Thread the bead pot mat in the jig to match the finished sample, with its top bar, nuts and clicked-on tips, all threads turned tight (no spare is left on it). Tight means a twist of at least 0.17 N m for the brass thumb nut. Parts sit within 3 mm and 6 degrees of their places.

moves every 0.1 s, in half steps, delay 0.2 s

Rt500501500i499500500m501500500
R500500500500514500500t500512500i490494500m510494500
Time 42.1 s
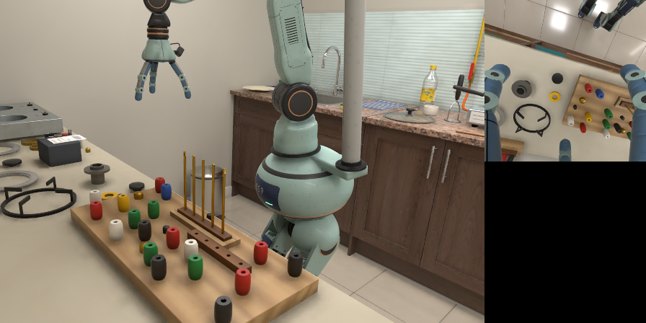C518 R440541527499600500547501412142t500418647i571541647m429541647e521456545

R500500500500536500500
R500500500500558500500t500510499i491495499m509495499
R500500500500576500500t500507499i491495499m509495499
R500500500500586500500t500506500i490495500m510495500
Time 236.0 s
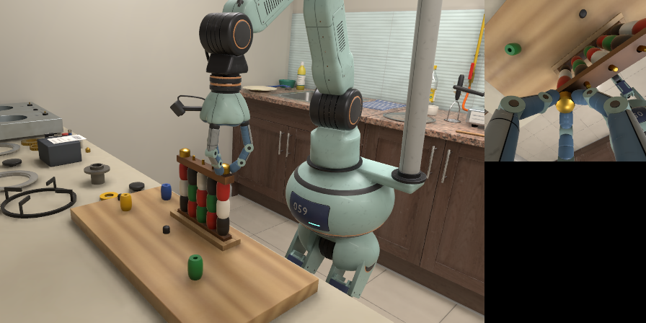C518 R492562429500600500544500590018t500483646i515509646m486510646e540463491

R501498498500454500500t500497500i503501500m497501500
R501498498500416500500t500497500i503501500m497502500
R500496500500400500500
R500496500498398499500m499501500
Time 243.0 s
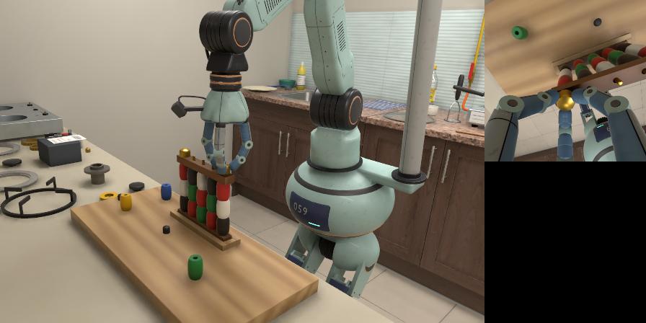C518 R492561429500600500526500597019t500482646i516509646m485509646e540463491

hold
R500500500500500500500
Rt500509496i489493494m512493494
R500500500500498500500t500503499i496498498m504498498
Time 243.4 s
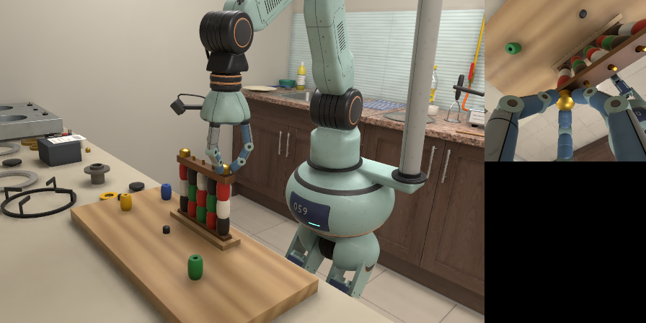C518 R492561429500600500544500590019t500482646i516509646m485509646e540463491

R500500500500488500500t500499500i501501500m499500500
R500500500500452500500t500497500i503502500m497502500
R500500500500418500500t500497500
R501500498498402499500
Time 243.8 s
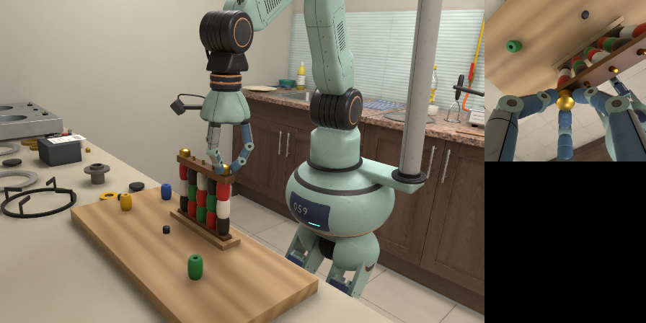C518 R492561429500600500536500593022t500481646i517510646m483509647e540463491

R500500500498396499500m498501500
R500498500500396500500t500499500
R500498500500398500500i501501500
R500500500498396499500t500499500m499501500
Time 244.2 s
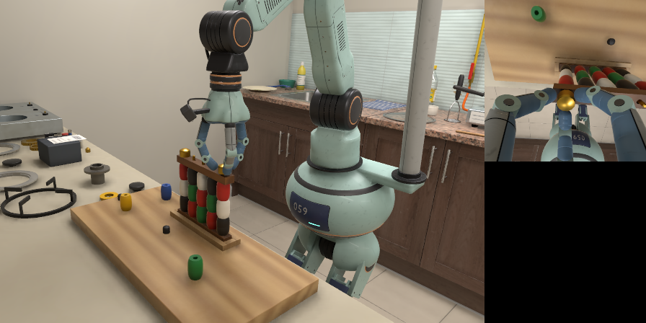C518 R492561429500600500464500593027t500479646i519511646m481511646e540463491

R500500500498396499500
R500500500499398502500
R500500500499398502500
R500500500500398500500
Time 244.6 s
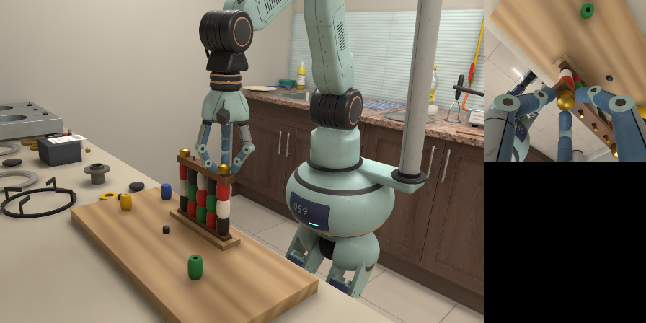C518 R492561429500600500409500541029t500478646i520512646m480511646e540463491

R498500499500396500500
R498500499500396500500
R500500500500398500500
R502500501500398500500
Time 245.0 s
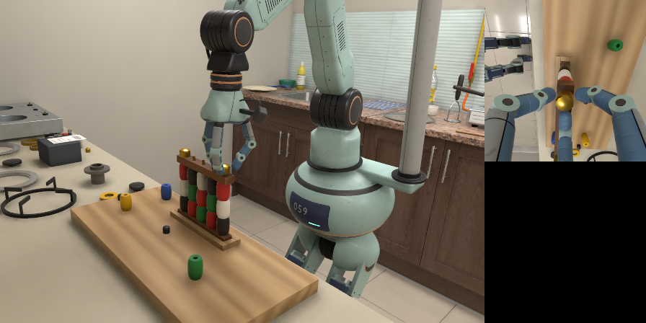C518 R492561429499600500406499465030t500478646i520512646m480512646e541463491

R500500500500398500500
R500500500500398500500
R500500500500398500500
R500500500500398500500
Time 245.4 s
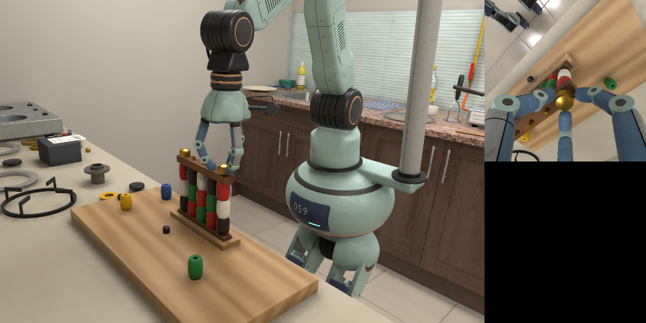C518 R492561429500600500459500409030t500478646i520512646m480512646e541463491

R500500500500398500500
R500500500500396500500
R500500500500398500500
R500500500500398500500
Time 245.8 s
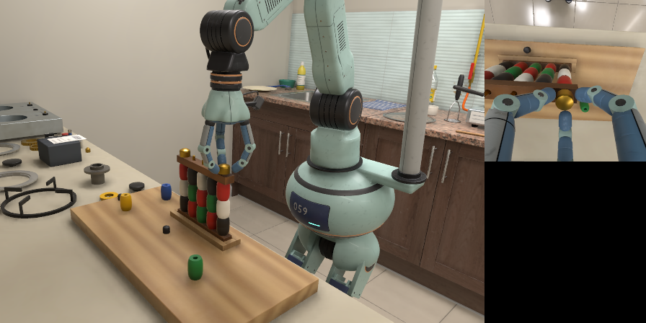C518 R492561429500600500535500406030t500478646i520512646m480512646e541463491

R500500500500396500500
R500500500500398500500
R500500500500400500500
R500500500500398500500
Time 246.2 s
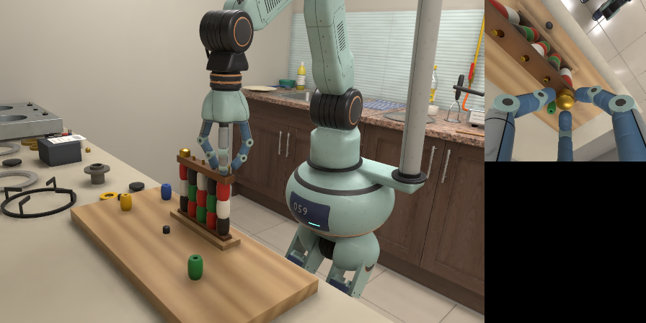C518 R492561429500600500591500458030t500478646i520512646m480512646e541463491

R500500500500398500500
R500500500498396499500
R500500500498404499500
R500500500499442502500
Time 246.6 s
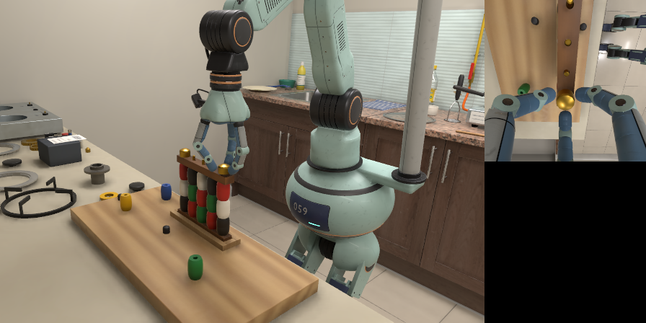C518 R492561429500600500594500533030t500478646i520512646m480512646e540463491

R500500500499480502500
hold
hold
R500500500500502500500t500504500i497498500m504498500
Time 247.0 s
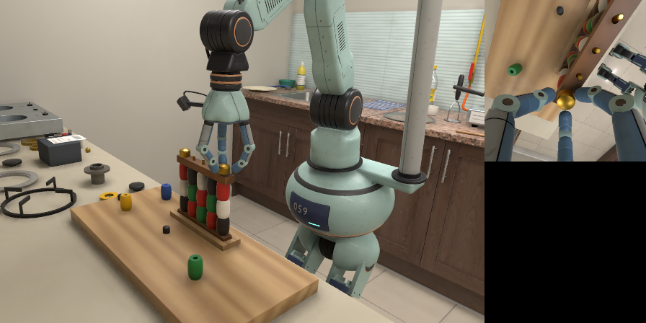C518 R492561429500600500576500565030t500478646i520512646m480512646e541463491

R500500500500506500500
R500500500500512500500t500504500i497498500m504498500
R500502500500524500500t500504500i496498500m504497500
R500502500500558500500t500499500i501500500m504497500
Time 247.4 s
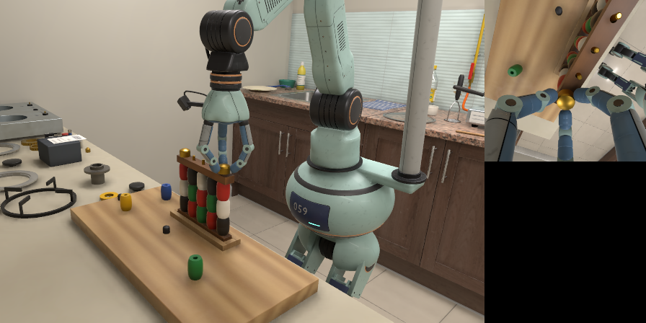C518 R492561429500600500579500562024t500481646i518510646m483510647e541463491

R500502500501590498500t500502499i497498498m503498498
R500502500501606498500t500507497i490495495m509495495
R499502502502608501500t500513494i484492492m513491491
R499500502502606501500t500513494i484492492m514490491
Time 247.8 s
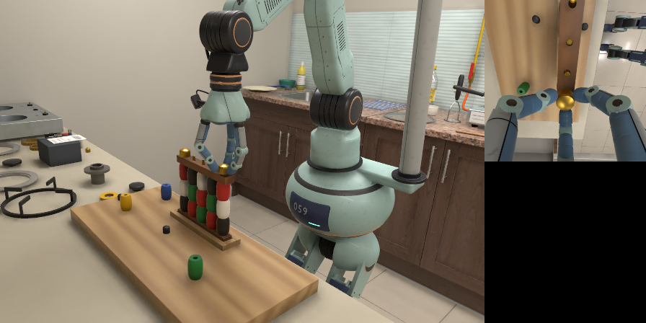C518 R492561429500600500599500515022t500481646i518509646m485510647e540463491

R500500500500610500500
R500500500500610500500
R500498500500610500500m513491492
R500498500500608500500
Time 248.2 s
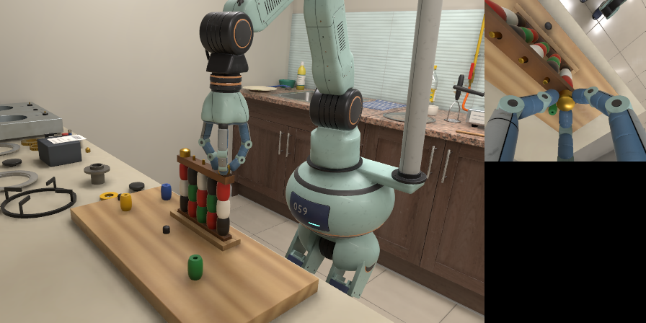C518 R492561429500600500579500438019t500482646i516509646m486509646e540463491

R500498500500610500500
R500498500500608500500
R501498498500608500500
R501498498500608500500
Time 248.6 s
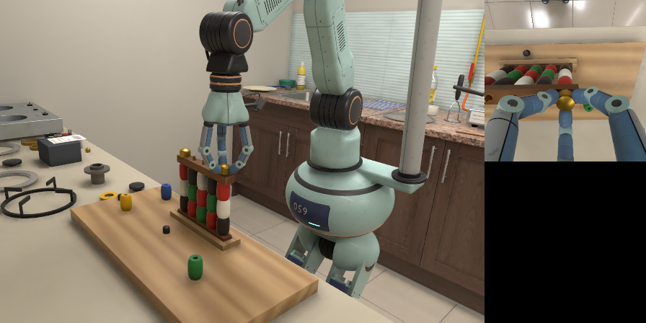C518 R492561429500600500508500400019t500482646i516509646m486509646e540463491

R500498500501610498500
R500498500501608498500
R500498500500610500500
R501498498502608501500
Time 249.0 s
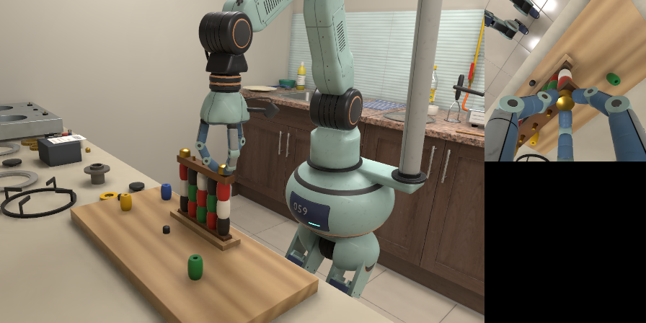C518 R492561429500600500432500426019t500482646i516509646m486509646e540463491

R501498498502610501500
R500498500500610500500
R502498501500610500500
R502498501500608500500
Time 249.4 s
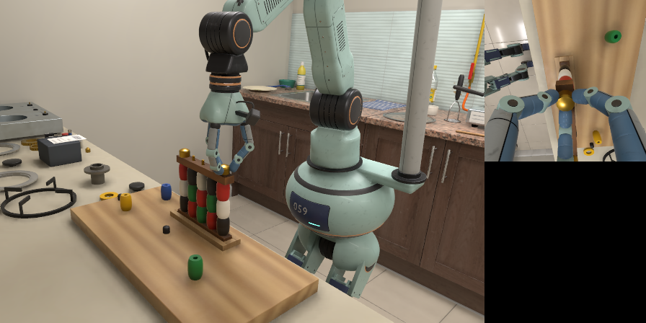C518 R492561429500600500400500500019t500482646i516509646m485509646e540463490

R500498500500610500500
R500498500500610500500
R500498500502610501500
R500498500502610501500
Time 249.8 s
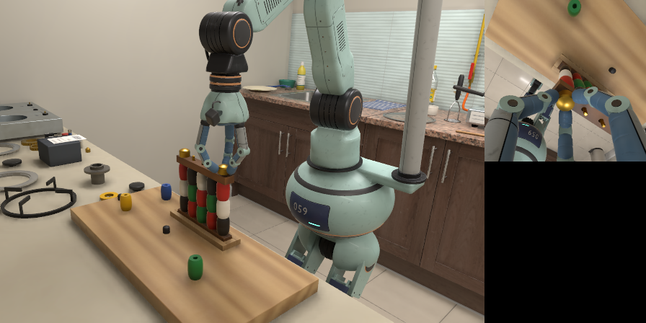C518 R492561429500600500431500573019t500482646i516509646m485509646e540463491

R500500500500608500500
R500500500500610500500
R500498500500602500500i486491493m513490493
R500498500500562500500
